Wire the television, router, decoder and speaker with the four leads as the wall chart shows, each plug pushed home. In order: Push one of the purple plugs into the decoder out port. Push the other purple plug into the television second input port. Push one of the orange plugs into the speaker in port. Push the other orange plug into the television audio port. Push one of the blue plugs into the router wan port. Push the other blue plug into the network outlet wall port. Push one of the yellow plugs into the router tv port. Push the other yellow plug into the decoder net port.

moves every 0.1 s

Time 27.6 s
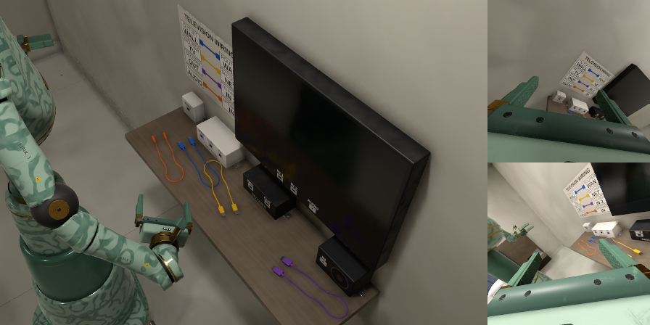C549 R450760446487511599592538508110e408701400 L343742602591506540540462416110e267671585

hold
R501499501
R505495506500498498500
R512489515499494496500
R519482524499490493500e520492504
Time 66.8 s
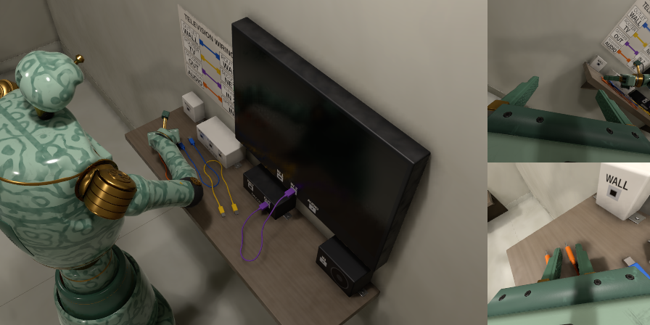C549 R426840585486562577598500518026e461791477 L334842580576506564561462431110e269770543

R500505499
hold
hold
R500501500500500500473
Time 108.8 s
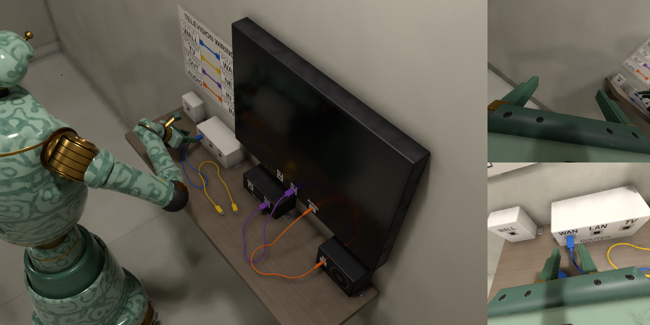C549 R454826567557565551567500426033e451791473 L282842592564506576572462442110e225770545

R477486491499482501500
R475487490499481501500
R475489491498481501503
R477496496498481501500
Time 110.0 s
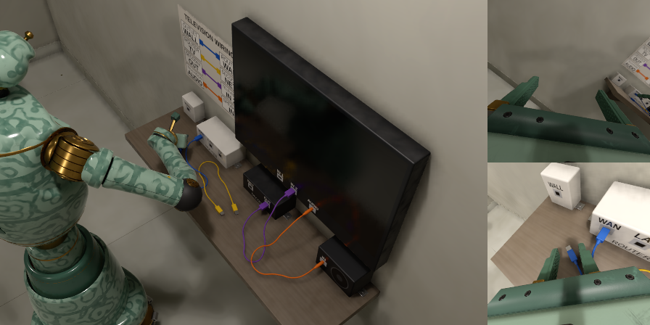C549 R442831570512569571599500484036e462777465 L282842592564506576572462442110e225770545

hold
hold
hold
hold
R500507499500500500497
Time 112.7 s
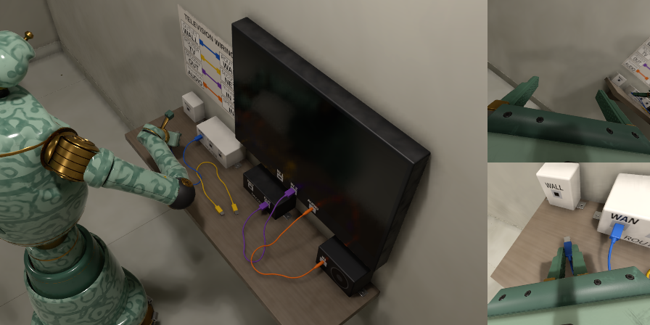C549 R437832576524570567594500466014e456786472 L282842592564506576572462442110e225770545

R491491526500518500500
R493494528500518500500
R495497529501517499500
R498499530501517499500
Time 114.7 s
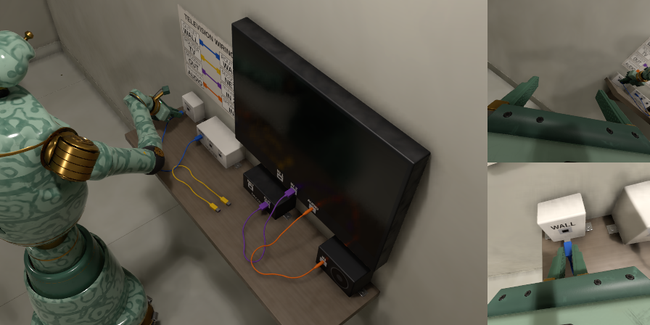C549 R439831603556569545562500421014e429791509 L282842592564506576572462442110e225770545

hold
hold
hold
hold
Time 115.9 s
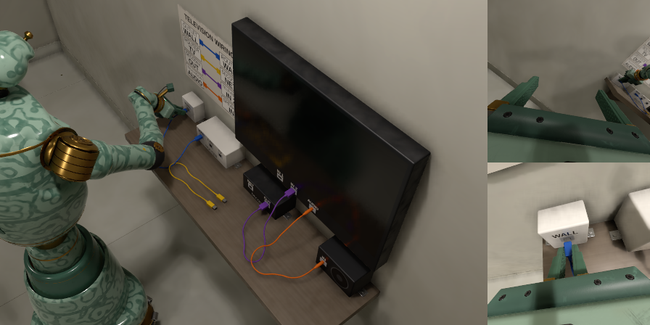C549 R443831606556570544561500421014e429789512 L282842592564506576572462442110e225770545

hold
hold
hold
hold
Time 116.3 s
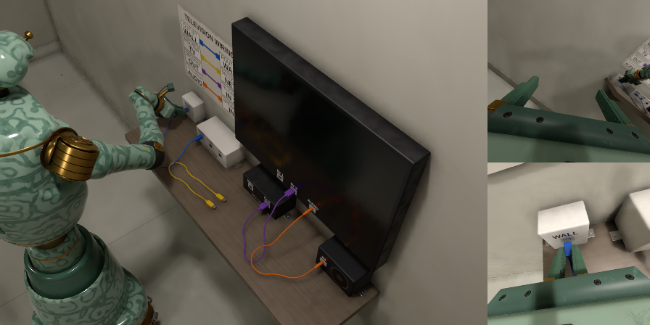C549 R443831606557570544561500421014e429789512 L282842592564506576572462442110e225770545

R502499500
R503499501
R505499502
R507500504
R508500505
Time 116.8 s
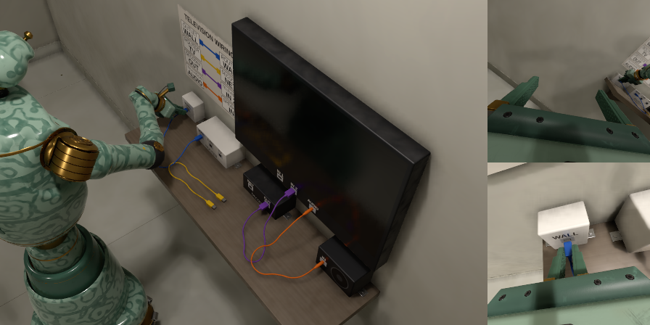C549 R443831607556570544561500421014e429788513 L282842592564506576572462442110e225770545

R510500506
R511500507
R511500507
hold
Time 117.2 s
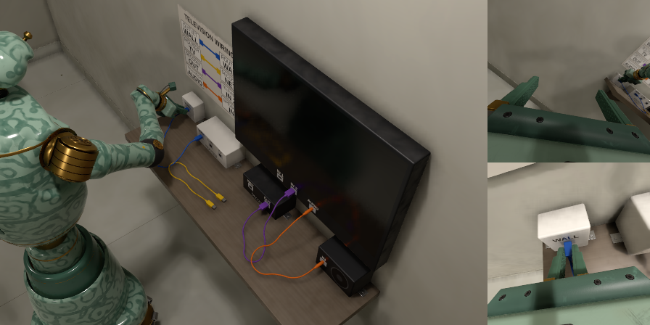C549 R444831607556571543561500421014e429787513 L282842592564506576572462442110e225770545

R509500505
hold
R507500504
R505500502
R503500501
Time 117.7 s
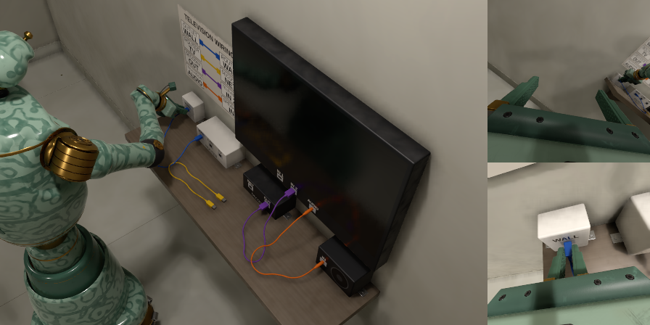C549 R444831607556570543561500421014e429788513 L282842592564506576572462442110e225770545

R501500499
R500500499
hold
hold
hold
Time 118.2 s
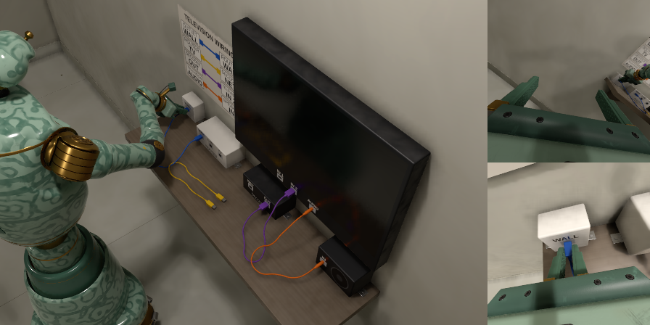C549 R444831607557570544561500421014e429788513 L282842592564506576572462442110e225770545

R500499499500500500517
hold
hold
R500500500
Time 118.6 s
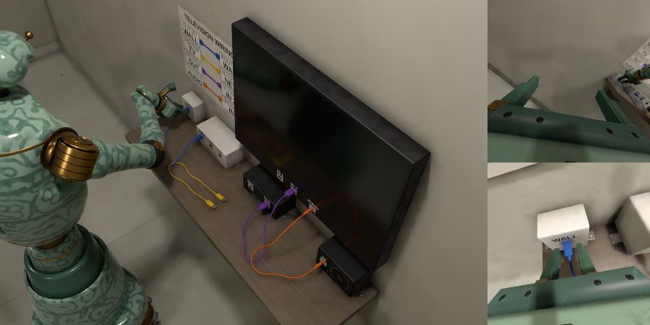C549 R444831607557570544561500421031e429788513 L282842592564506576572462442110e225770545

hold
hold
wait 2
R497491494 L508493499500501500494
R494482486 L518486499500502501488
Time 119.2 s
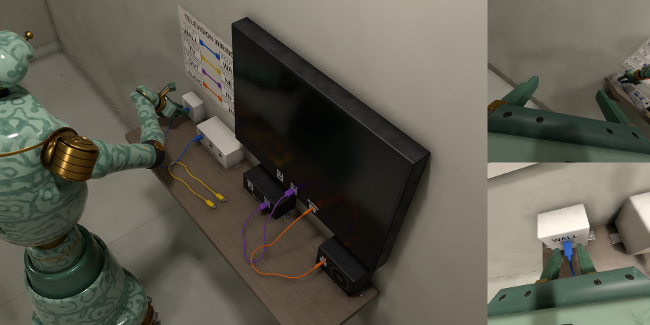C549 R444830607557570544561500421031e429788512 L283841592565506576572462442106e225769545

R498473475500498499500 L529479499499504503500
R504468467500496499500 L538476499499505504495
R511467461501495499500 L546475498499507505500
R516468458501495499500 L550477498499509505494
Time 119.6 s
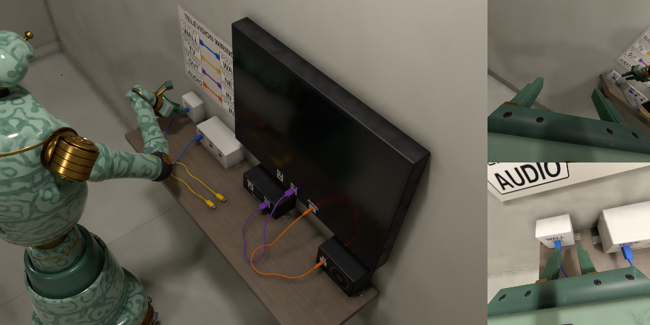C549 R444818594555569547565500424031e437792501 L298832592569511572570465438093e224764552

R521469456500494499500 L552480498498510506500
R523469456500493499500 L553482498498510507494
R524470457500493499500 L554484498499511507500
R524471457500492499500 L554485498499512508494
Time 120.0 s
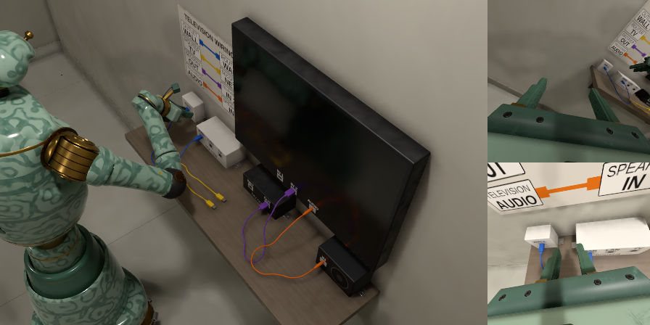C549 R453805577551568553572500431031e449790483 L320824591577519561564470429081e226764559

R524472457501491499500 L554486497499513509500
R524471457501489499500 L554486497499514509495
R523471457501488499500 L553486496500515509500
R522471458501487499500 L552486496500516510494
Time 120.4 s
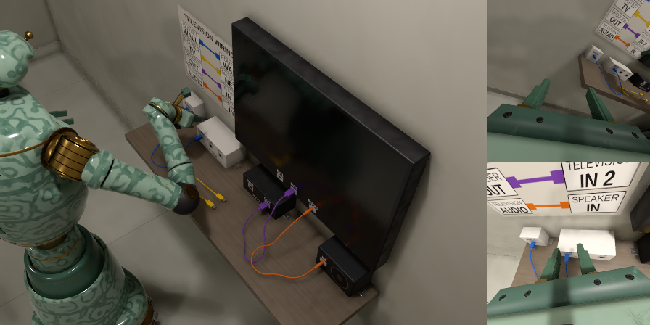C549 R463794559543566561582500442031e461779460 L342819590584530546553476419070e231770564

R520474461501486499500 L549488496501517511500
R518476466501486499500 L546490497501517511494
R513481474501489499500 L542492498501516511500
R509486482501494499500 L539494498502516511494
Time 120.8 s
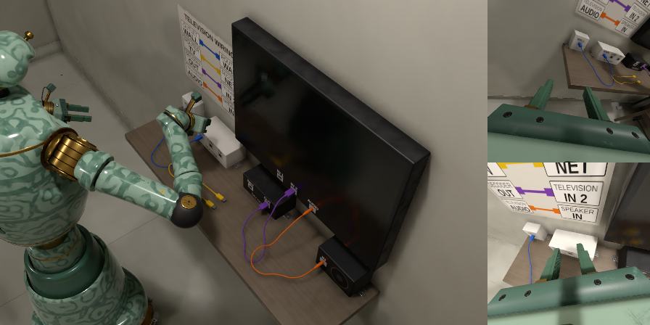C549 R470784545532565569591500458031e465758437 L362814588587542527536484408058e244773580

R504493491501497500500 L535496498503516511500
L533497497504516511500
L530499497504516511500
L528502498504516511500
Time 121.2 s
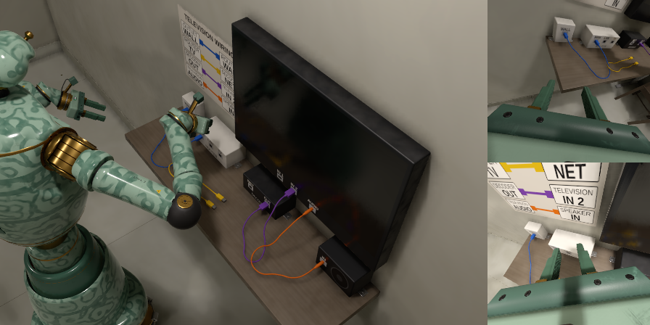C549 R471782543531564570592500460031e465753433 L376813587583555510516493402052e260771594

L524503498504514510500
R500499500 L520504498504512508497
L516503499503509505497
L513502499502505503500
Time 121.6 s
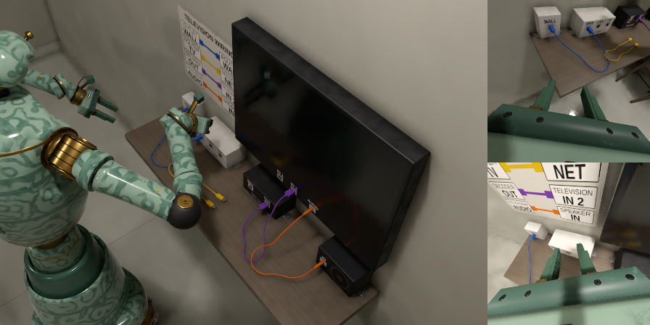C549 R471782543531564570592500460031e465753433 L385815587577563499499500400049e273767602

L508501499
hold
hold
hold
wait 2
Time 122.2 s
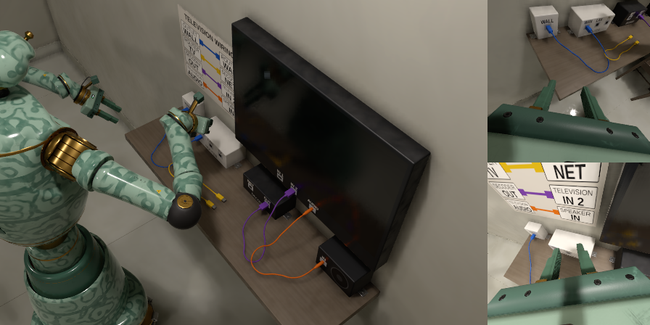C549 R471782543531564570592500460031e465753433 L387815586576564498497500400049e275767602

B500498497
B501490490
B501480478
B502469467
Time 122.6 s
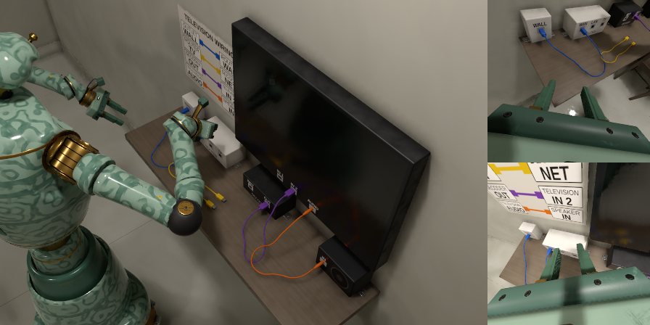C549 R478782535534564569590500456031e467753428 L395815582577564495493500400049e282767602

B502460456
B502452449
B501447443
B501444439
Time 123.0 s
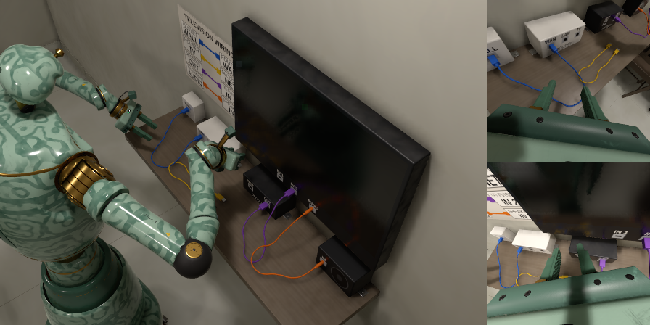C549 R501782502544564563582500443031e473753399 L426815560575564483478500402049e315767598

B501443438
B501444439
B502448443
B502454449
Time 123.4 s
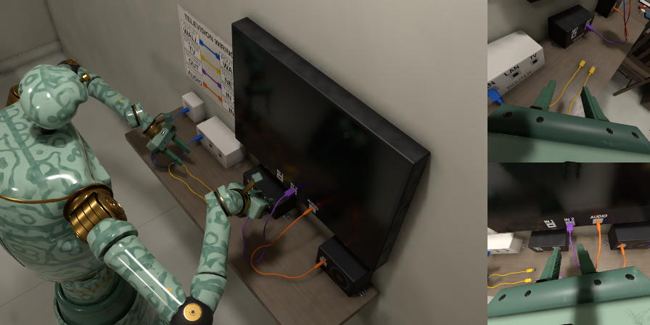C549 R520782460554564555571500430031e474753363 L456815530571565471462500408049e353767587

B502461458
B501470469
B501481480
B500492491
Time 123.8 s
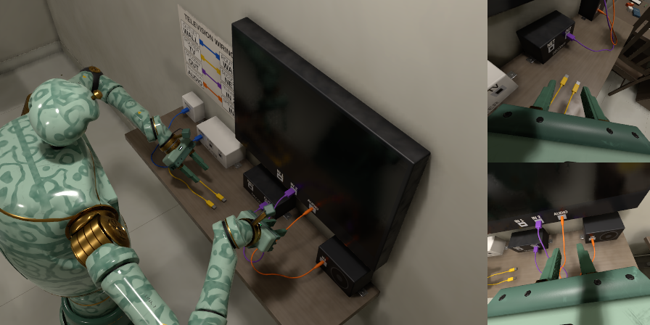C549 R526782439558564551566500424031e473753343 L469815514568565466455500411049e374767577

hold
hold
hold
hold
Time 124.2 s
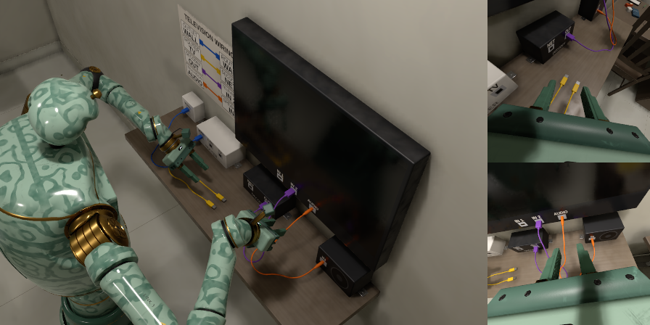C549 R526782439558564550565500424031e473753343 L468815515568564465455500411049e375767577

L508505498
L515510497500502500500
L514510495500508500500
L509506495500513500500
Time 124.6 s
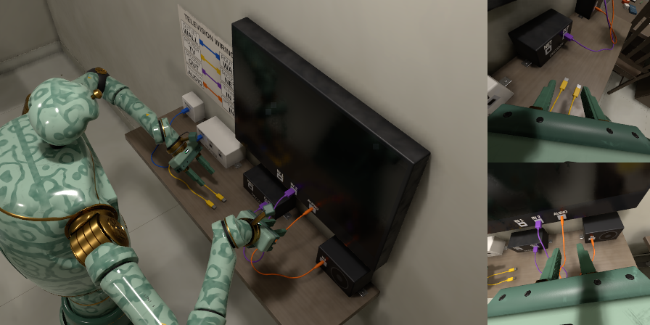C549 R526782439558564550565500424031e473753343 L473819513565564460448500414049e380767576

L504504497500513500500
L503502498500511500500e517478503
L503502497500509500500e520474502
L503502493499509500500e532458499
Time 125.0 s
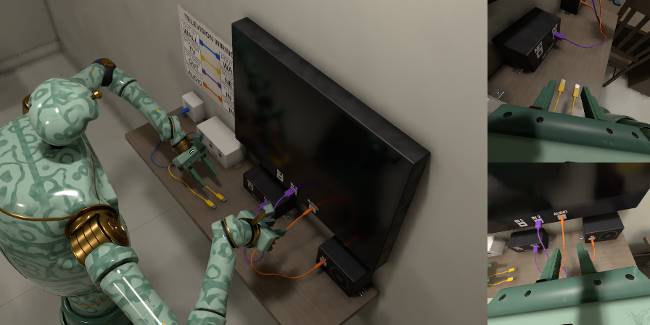C549 R526782439558564550565500424031e473753343 L475820511559564451436500423049e387758577

L502503494499509500500e548437490
L504503501501509500500e556426478
L504503505502509500500e550440471
L504504503501510501500e534466475
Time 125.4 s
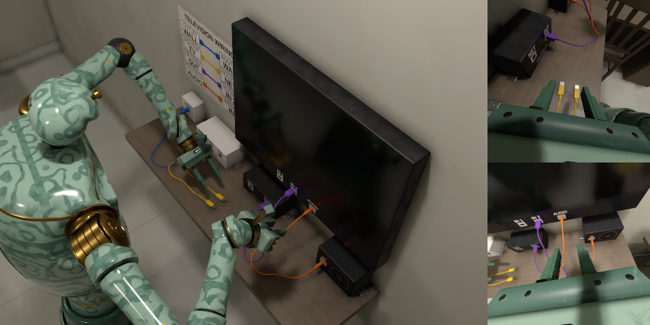C549 R526782439558564550565500424031e473753343 L477821511552564444426501433049e407733570

L506510499500509501500e524492481
L510516496500507501500e519508485
L510517496500499501500e505519497
L508512498500491500500e487529511
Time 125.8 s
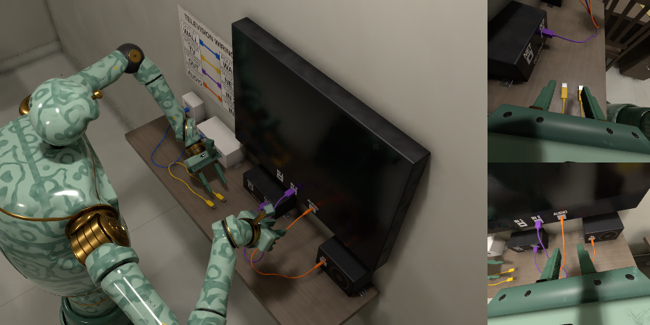C549 R526782439558564550565500424031e473753343 L481827510549564441423500436049e414735564

L503508501500489500500e480530516
L501507502500491500500e483525512
L501505501
hold
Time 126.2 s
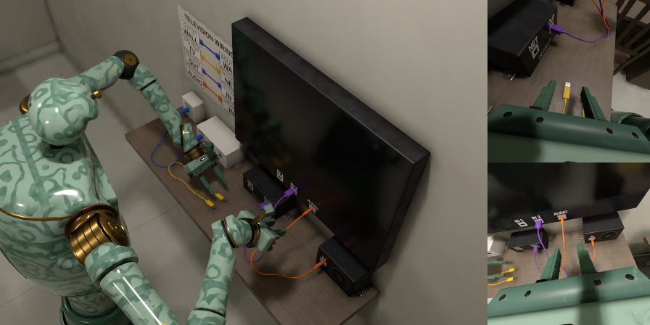C549 R526782439558564550565500424031e473753343 L482830510555564446430500429049e408744569

hold
hold
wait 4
L499499500
hold
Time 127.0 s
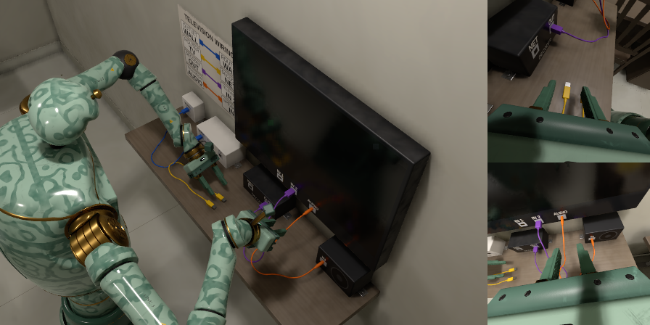C549 R526782439558564550565500424031e473753343 L482830510555564446430500428049e408744569

hold
hold
L500506499501499500491
L500513498501499500482
L500518497
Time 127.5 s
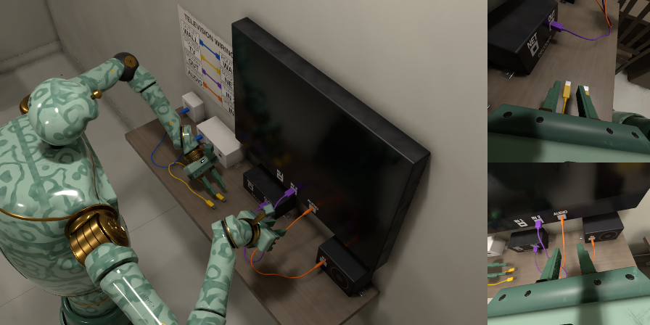C549 R526782439558564550565500424031e473753343 L482832510555565447431500428031e408747569

L500518498500500499497
L500515499
L500511500
hold
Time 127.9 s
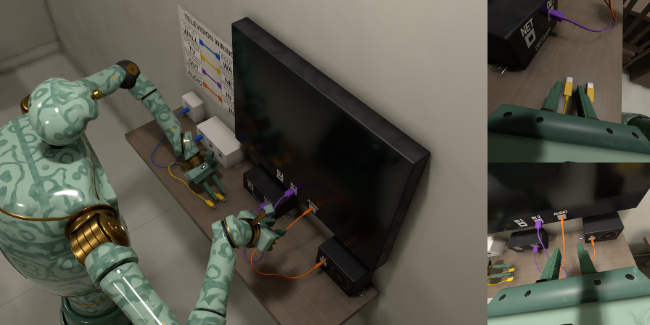C549 R526782439558564550565500424031e473753343 L482839509555564447431501428028e408753567

hold
hold
L500501500
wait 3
L499501500500499500472
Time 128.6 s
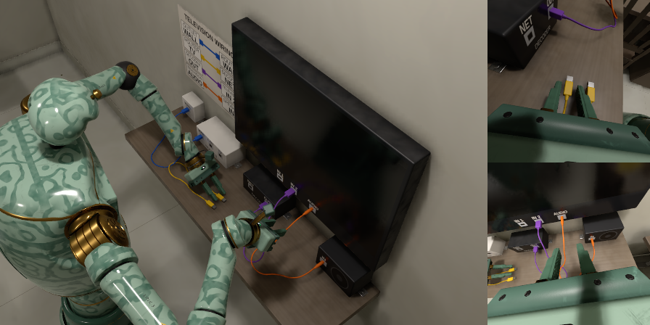C549 R526782439558564550565500424031e473753343 L482839509556564447431500428028e408754567

hold
hold
hold
hold
hold
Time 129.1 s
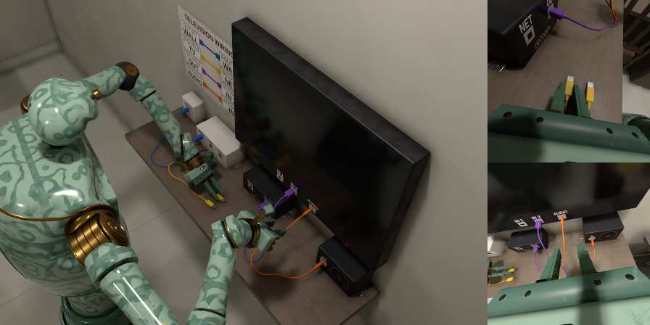C549 R526782439558564550565500424031e473753343 L482839509556564447431500427014e407755568

L500494501500498500500
L500488502500496500500
L499485503500491500500
L499486506500486500500
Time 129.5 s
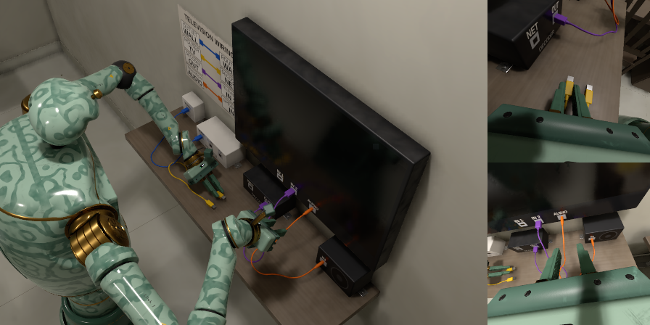C549 R526782439558564550566500424031e473753343 L482835510559564451436500423014e403756570

L498488510500482500500
L497489512500481500500
L496491514500480499500
L496492515500480499500
